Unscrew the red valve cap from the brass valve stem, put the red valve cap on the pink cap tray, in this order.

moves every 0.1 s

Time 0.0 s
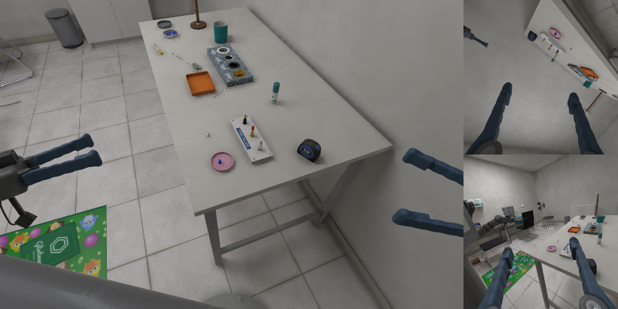C551 R570584305415509551551498586124e601627209 L422595334580512558443541571124e382613218

L500500500500500500489
L505501503499500502500
L513502509497500504478
L524504516494500508500
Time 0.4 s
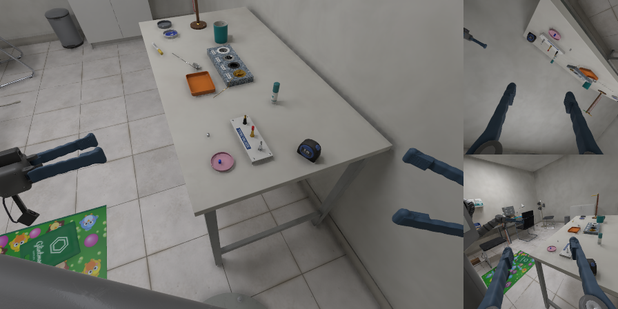C551 R570584305415509551551498586124e601627209 L424595336580515558442541570103e381613219

L533505523492500511483
L541507528490500514500
L548508532489500515489
L552509535488500517500
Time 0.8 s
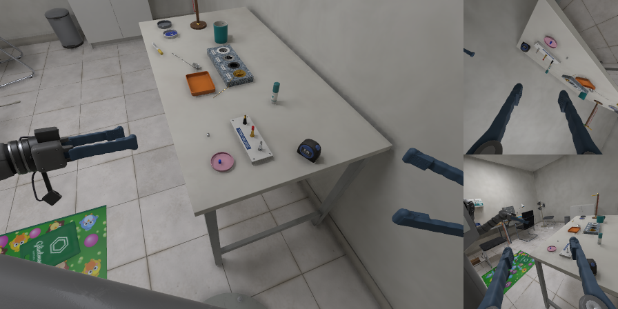C551 R570584305415509551551498586124e601627209 L438598345577534554436540565081e370607232

L553510535488500517489e462460588
L547509532489499516500
L538508526491499513500e478454578
L530506521493499511500e486454567
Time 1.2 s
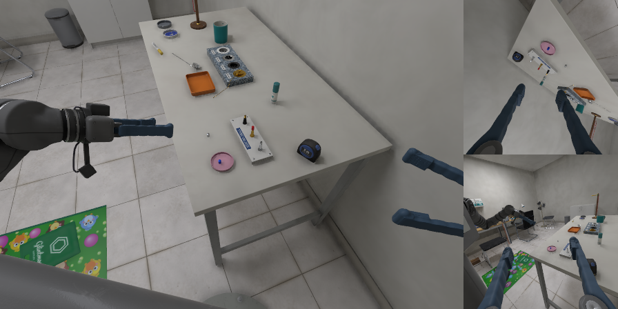C551 R570584305415509551551498586124e601627209 L454601356569554549429535561071e358593260

L526506519493499510489e497468560
L525507519493499510500e512490558
L527507520493499510500e523505559
L529507521493500510500
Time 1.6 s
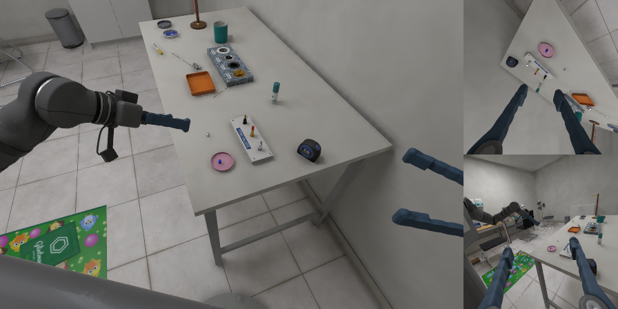C551 R570584305415509551551498586124e601627209 L463603362561565545424532557060e360586281

L532507522493500510489
L538509526491500513500e551510570
L545512531489500515489
L551513534488501517500
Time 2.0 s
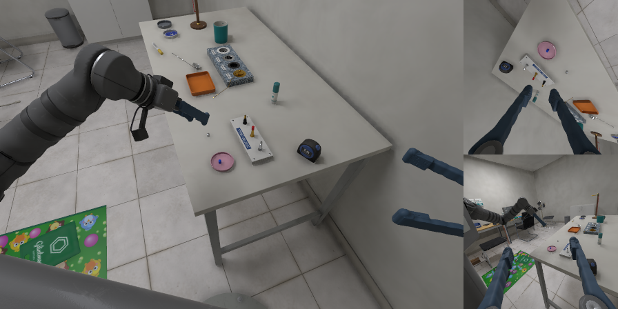C551 R570584305415509551551498586124e601627209 L477607372551578536420527554038e376590304

L552514534488500518489
L551515533488500518500
L551518533488500518500e574464558
L550521533488500518500e575456550
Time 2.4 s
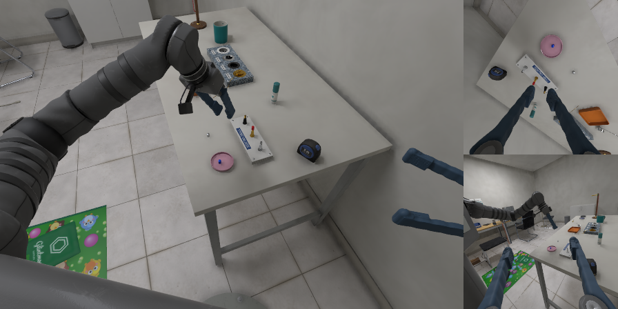C551 R570584305415509551551498586124e601627209 L494613383533592523416517551028e401583327

L548523533488500518500e579456542
L546528533488500518500e587462532
L542532530488500517500e591467521
L535535525490500515500
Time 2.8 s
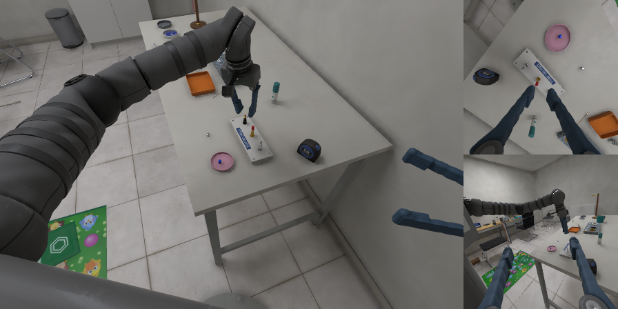C551 R570584305415509551551499586124e601627209 L510623394512599508414507550028e430568339

L526534518492499512500
L515530510494499509500
L508525505496500507500
hold
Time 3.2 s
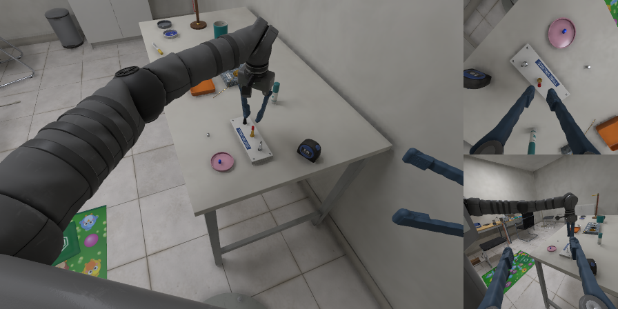C551 R570584305415509551551498586124e601627209 L515632397500600500413501549028e454565339

L501508500
hold
hold
hold
hold
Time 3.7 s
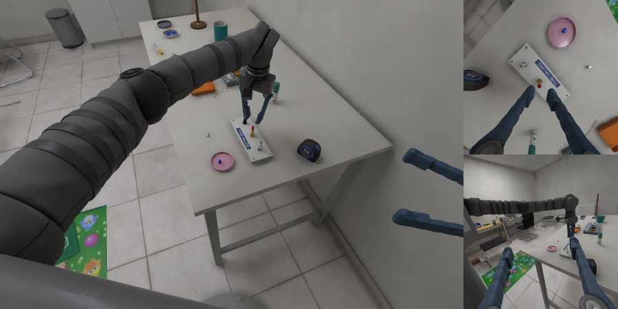C551 R570584305415509551552498586124e601627209 L515633397500600500413500549028e455565339

L501505500500520500494
L502509500500541500500
L502512500500558500500
L502512500500563500500
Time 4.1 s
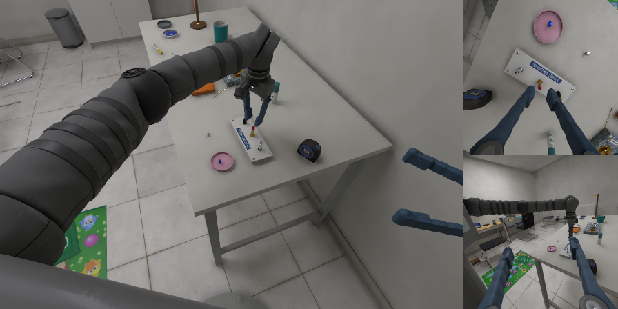C551 R570584305415509551552498586124e601627209 L515635397500600500437500578023e456565339

L501512500500563500500
L500511500500563500500
L500510499500563500500
L500509499500564499500
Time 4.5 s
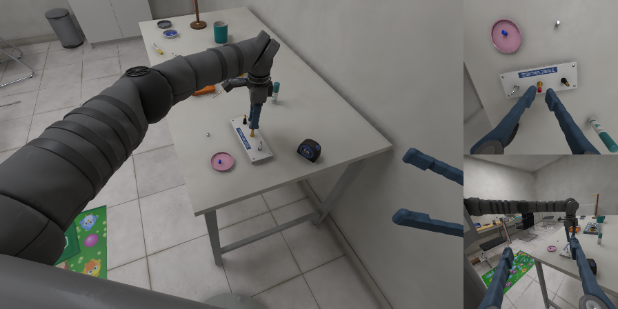C551 R570584305415509551551498586124e601627209 L516639397499600500506500600022e457564339

L500509500500564499500e501503499
L500509501500564500500
L500508500500563500500
L500507500500563500500
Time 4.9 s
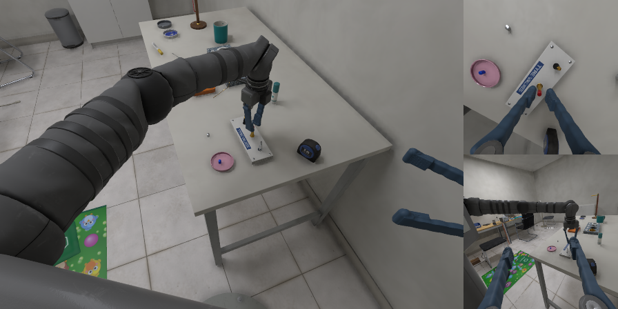C551 R570584305415509551552498586124e601627209 L516642397500600500573500568022e457565339

L499505500500563500500
L500504500500560500500
L500502500500543500500
L500501500500523500500
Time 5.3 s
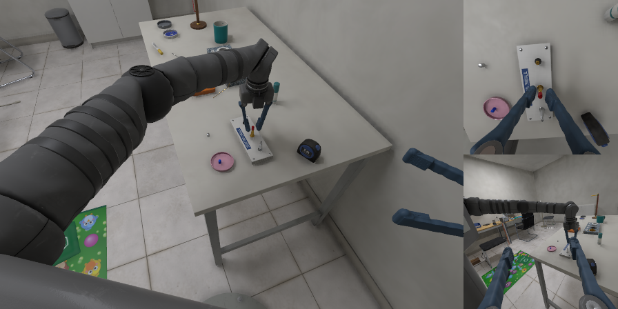C551 R570584305415509551551498586124e601627209 L516644397500600500600500506022e458564339

hold
hold
hold
L500500499
L500501498500500500479
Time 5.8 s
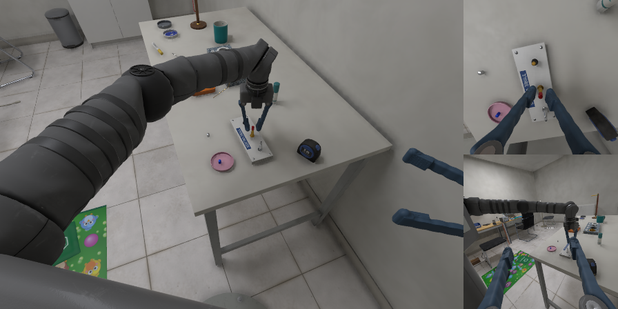C551 R570584305415509551551498586124e601627209 L516644397500600500600500500022e457563339

hold
hold
hold
hold
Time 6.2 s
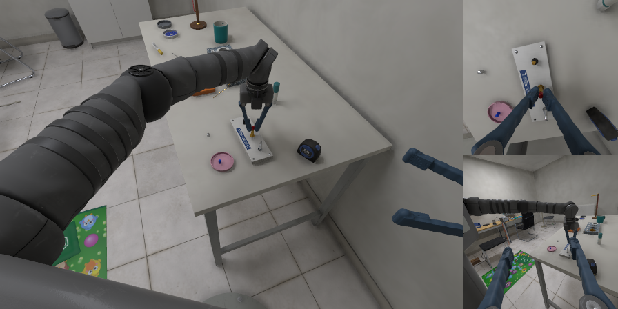C551 R570584305415509551551498586124e601627209 L516644397500600500600500499009e457564339

hold
L500500500500496500500
L500500500500477500500
L500500500500455500500
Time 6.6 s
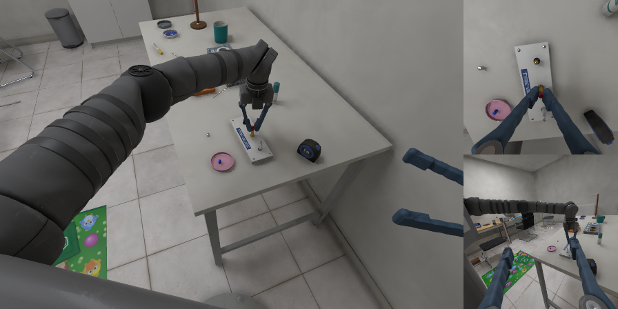C551 R570584305415509551551498586124e601627209 L516644397500600500599500513009e457564339

L500500500500438500500e501507499
L500500500500431500500e501508498
L500500500500430500500e501508498
L500500500500429500500e500507499
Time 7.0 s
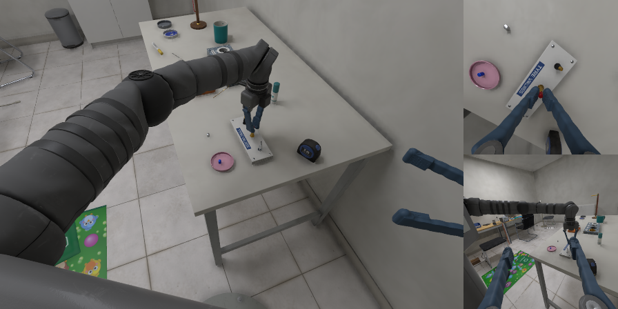C551 R570584305415509551551498586124e601627209 L515644397500600500560500580009e457566338

L500500500500430500500
L501500501500430500500
L501500501500430500500
L501500501500430500500
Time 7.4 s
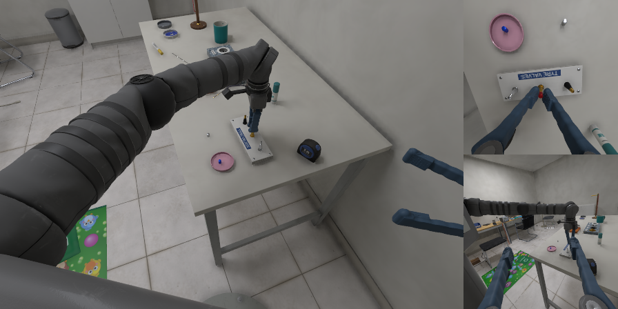C551 R570584305415509551552498586124e601627209 L515644397499600499482501598009e458568338

L501500501501430500500
L501499501501430500500
L501499501501430500500e499510498
L500499501501429500500e500507498
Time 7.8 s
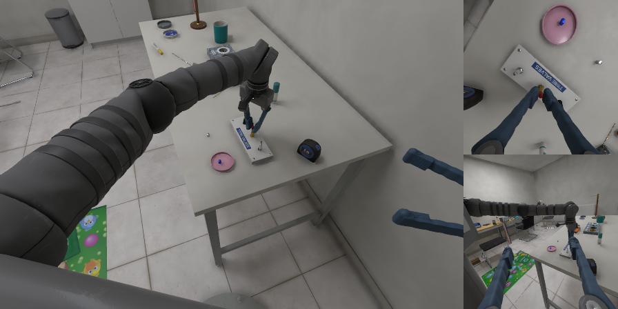C551 R570584305415509551552498586124e601627209 L515644396500600500415500553009e457570338

L500499502501429500500e500505499
L500499502500430500500e500501500
L500499502500430500500e500499500
L500499502500430500500
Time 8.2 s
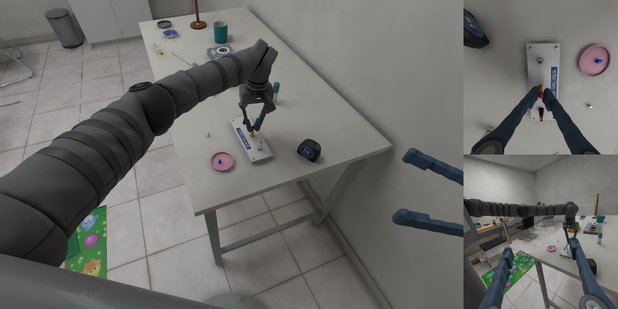C551 R570584305415509551551498586124e601627209 L516644396500600499404500473009e457571337

L500499502501430501500e500498500
L500499502501430500500
L500499501500430500500
L499499501500429500500e500499500
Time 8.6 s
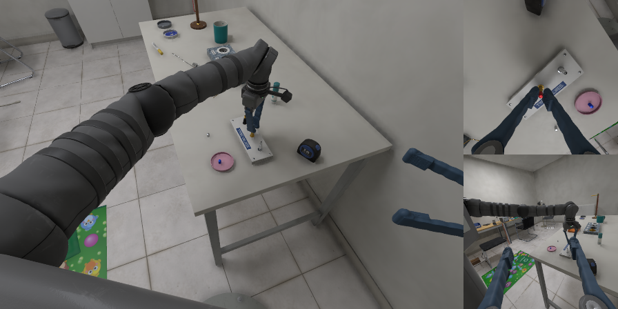C551 R570584305415509551551498586124e601627209 L516644396500600500455500411009e457571337

L499499501500429500500e501498500
L499499501500430501500e500496501
L499499501500430500500
L499499501500430500500
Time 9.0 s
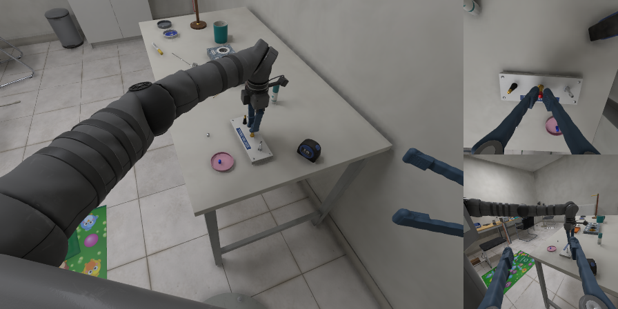C551 R570584305415509551551498586124e601627209 L516644397500600500536500407009e457571337

L499499501500429500500
L499499501500433500500
L500498501500453500500
L500497500500475500500
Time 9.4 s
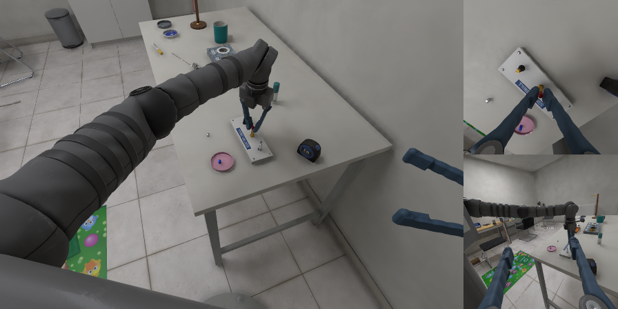C551 R570584305415509551551498586124e601627209 L516644397500600500587500451009e458573337

hold
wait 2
L500497500500500500510
L500498500
L500499500
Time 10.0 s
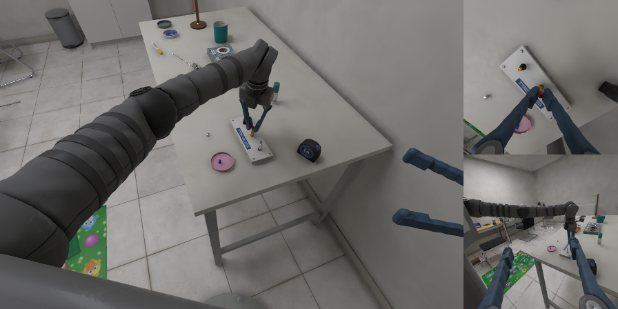C551 R570584305415509551551498586124e601627209 L516644397500600500589500455009e458573336

L500499500500504500500
L500501500500524500500
L500502500500546500500
L499501500500562500500
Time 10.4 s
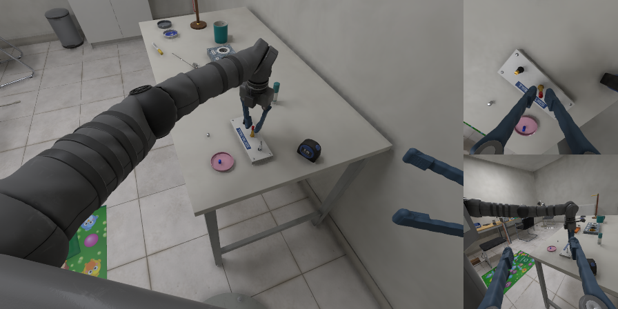C551 R570584305415509551552498586124e601627209 L516644397500600500577500436019e458572337

L499500500500568500500
L500500500500570500500
L500500500500570500500
L500500500500570500500
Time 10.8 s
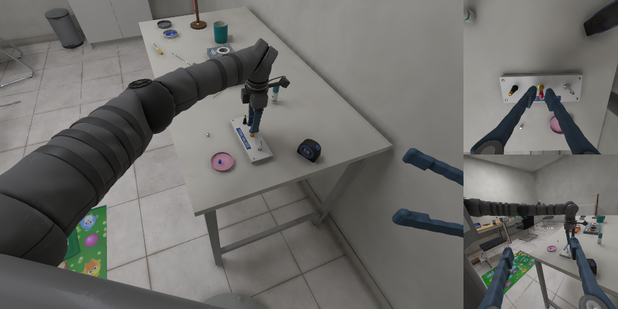C551 R570584305415509551552498586124e601627209 L516644397500600500506500400019e457569338

L499501500500570500500
L500500500500570500500
L500500500500571500500
L500500500500571500500
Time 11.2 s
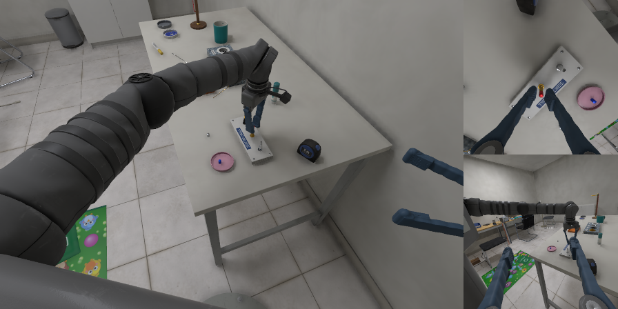C551 R570584305415509551551498586124e601627209 L516644397500600500431500428019e457567338

L500500500500571500500
L500500500500570500500e499497501
L500500500500570500500e499498501
L500500500500570500500
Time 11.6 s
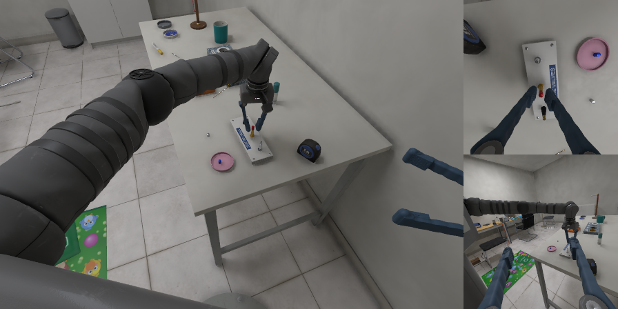C551 R570584305415509551551498586124e601627209 L516644397500600500400500503019e457565338

L500500500500570500500
L500500500500570500500
L500500500500570500500
L500500500500570500500
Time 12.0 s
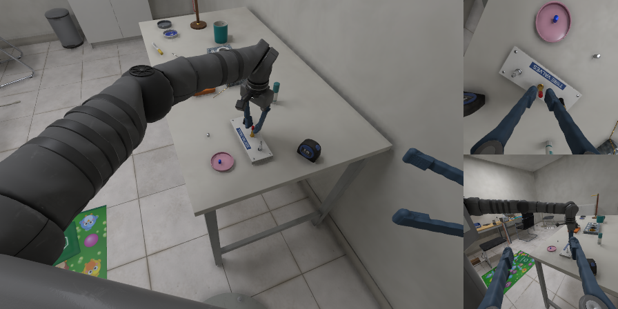C551 R570584305415509551551498586124e601627209 L516644397500600500435499576019e457563339

L500500500499571500500
L500500500499571500500
L500499500500571500500
L500499500500570499500
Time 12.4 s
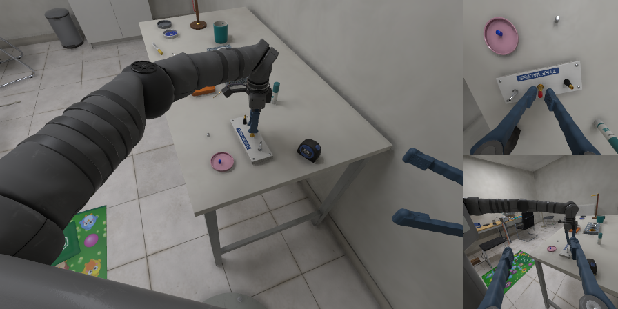C551 R570584305415509551551498586124e601627209 L516644397500600500512500599019e458561339

L500500500500570500500
L500501500499570500500
L500500500500567500481
L500500500500549500500
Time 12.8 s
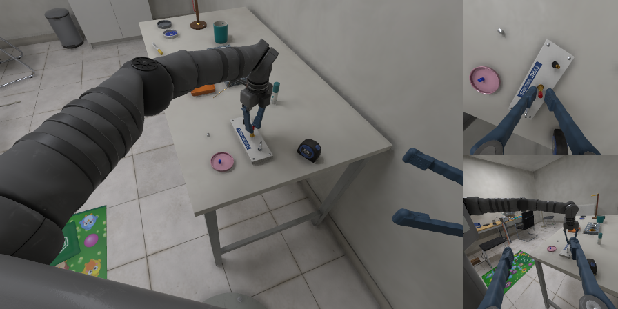C551 R570584305415509551551498586124e601627209 L516644397500600500581500559019e458560339

L500499500500529500500
L500500500
hold
hold
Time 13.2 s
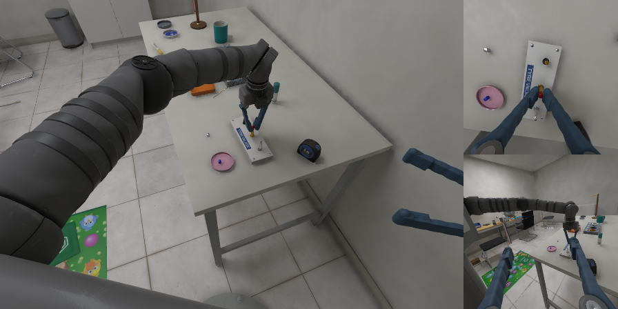C551 R570584305415509551551498586124e601627209 L515644397500600500593500536009e458559339

hold
hold
hold
L500500500500477500500
L500500500500454500500e498506500
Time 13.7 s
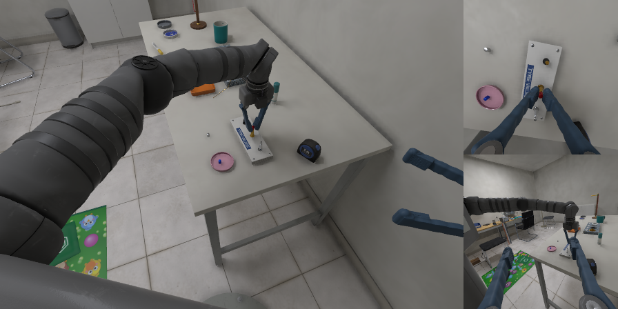C551 R570584305415509551552498586124e601627209 L515644397500600500591500541009e458559339

L500500500500435500500
L500500500500430500500
L501500500500429500500
L501500500500429500500
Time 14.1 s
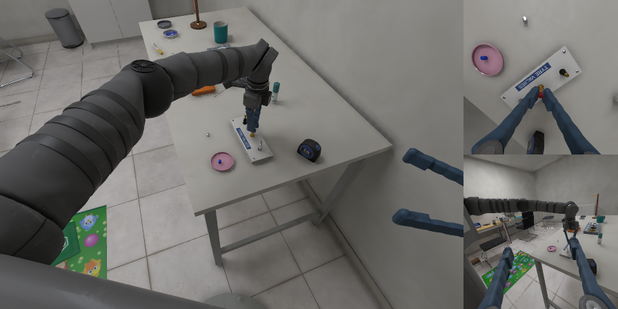C551 R570584305415509551552498586124e601627209 L515644397500600500536500593009e458561339

L501500500500430500500
L501500501501430500500
L501500501501430500500
L501500501501429500500
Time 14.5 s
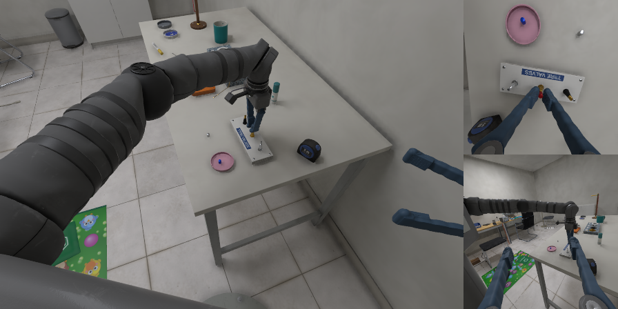C551 R570584305415509551552498586124e601627209 L515644396499600500455500589009e458563339

L501500501500429500500
L501500501500429500500
L501500502500429500500e499508499
L500500502501429500500e498509499
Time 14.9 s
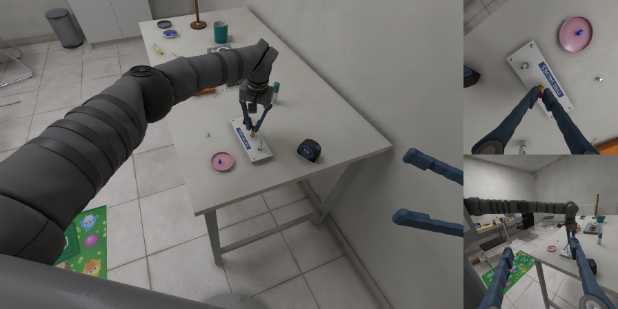C551 R570584305415509551552498586124e601627209 L515644396500600499403500526009e458564339

L500499502501429500500
L500499502501429500500
L500499502500429500500
L500499502500429500500
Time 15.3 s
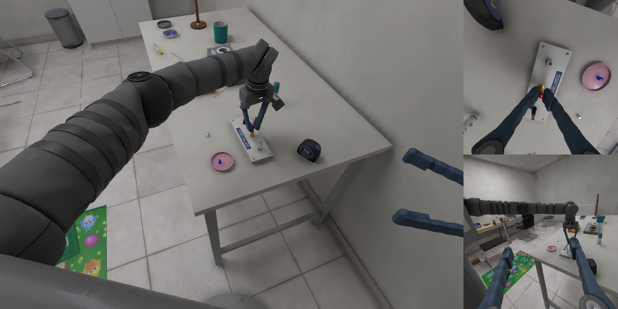C551 R570584305415509551551498586124e601627209 L516644396500600500416500446009e457567338

L500499502500429500500
L499499502500430500500
L499499501500430500500
L499499501500429500500
